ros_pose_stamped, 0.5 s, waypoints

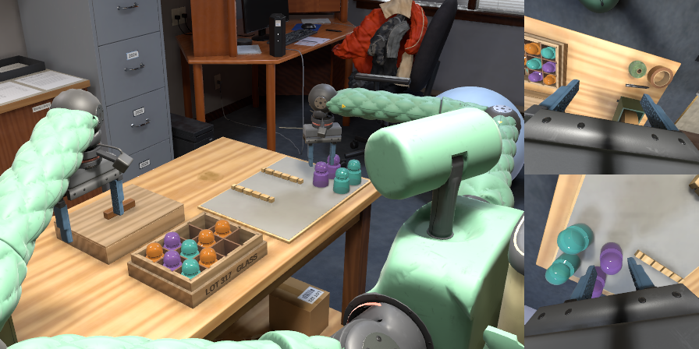R 657 -636 90, 0 0 -100, 73 68 0, 56. L 610 276 326, 0 0 -100, 0 100 0, 110. Base. Camera -214 875 883, 53 -73 -43, -81 -58 -2
right_pose: {position: {x: 0.6567, y: -0.6360, z: 0.0901}, orientation: {x: 0.400, y: 0.917, z: -0.001, w: 0.002}}
right_gripper: {position: 0.0559}
left_pose: {position: {x: 0.6102, y: 0.2756, z: 0.3261}, orientation: {x: 0.000, y: -1.000, z: -0.001, w: 0.001}}
left_gripper: {position: 0.1100}
base: {forward: 0.0000, left: 0.0000, turn_left: 0.000}

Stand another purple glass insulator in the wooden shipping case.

right_pose: {position: {x: 0.6562, y: -0.6366, z: 0.0789}, orientation: {x: 0.400, y: 0.916, z: -0.004, w: 0.001}}
right_gripper: {position: 0.0300}
left_pose: {position: {x: 0.6100, y: 0.2758, z: 0.3261}, orientation: {x: 0.000, y: -1.000, z: -0.002, w: 0.001}}
base: {forward: 0.0002, left: 0.0008, turn_left: 0.000}
